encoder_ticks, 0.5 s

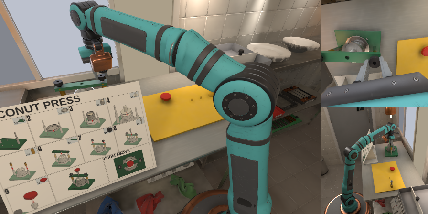R joints -32 13 72 0 95 -155, 673 384 185, 0 0 -100, 12 -99 0, 29. Base. Camera 4 398 533, 70 -30 -64, -39 -92 1
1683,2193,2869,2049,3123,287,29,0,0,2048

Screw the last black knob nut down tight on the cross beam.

1684,2194,2871,2052,3125,1041,23,0,0,2048
